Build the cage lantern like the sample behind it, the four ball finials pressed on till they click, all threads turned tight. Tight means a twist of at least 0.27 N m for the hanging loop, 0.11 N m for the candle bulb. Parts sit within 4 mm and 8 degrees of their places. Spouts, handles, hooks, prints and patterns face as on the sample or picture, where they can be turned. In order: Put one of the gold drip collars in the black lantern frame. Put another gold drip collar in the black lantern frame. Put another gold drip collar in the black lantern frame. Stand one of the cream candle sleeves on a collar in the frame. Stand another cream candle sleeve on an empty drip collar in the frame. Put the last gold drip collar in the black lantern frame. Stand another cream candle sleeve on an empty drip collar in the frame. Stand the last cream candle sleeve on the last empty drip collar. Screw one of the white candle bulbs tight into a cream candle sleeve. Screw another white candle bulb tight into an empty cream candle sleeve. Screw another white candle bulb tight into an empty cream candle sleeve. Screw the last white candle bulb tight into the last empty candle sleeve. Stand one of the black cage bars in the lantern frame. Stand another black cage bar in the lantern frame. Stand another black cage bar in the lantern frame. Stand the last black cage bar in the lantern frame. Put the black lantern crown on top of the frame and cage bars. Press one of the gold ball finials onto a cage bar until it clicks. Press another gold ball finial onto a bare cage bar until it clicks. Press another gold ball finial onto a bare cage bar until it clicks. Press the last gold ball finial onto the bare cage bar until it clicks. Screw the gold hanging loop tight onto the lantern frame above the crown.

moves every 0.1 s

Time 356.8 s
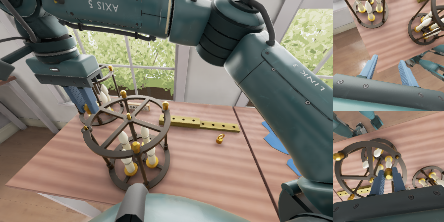C541 R451554305500600500401500514020e524513306 L375548307529591531573500432051e368531223

R481522494500498501500
R493514499
hold
R500500500
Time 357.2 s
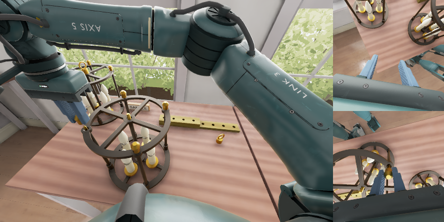C541 R446560304499600500401499513020e520516305 L375548307529591531573500432051e368531223

hold
R500501500
R499505501
R499509501
R499510501e500501500
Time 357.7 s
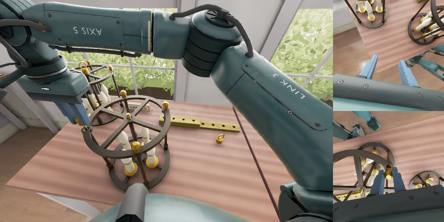C541 R446562304499600500401499513020e520517305 L375548307529591531573500432051e368531223

R500510500
R500508499
R500507500
R500507500
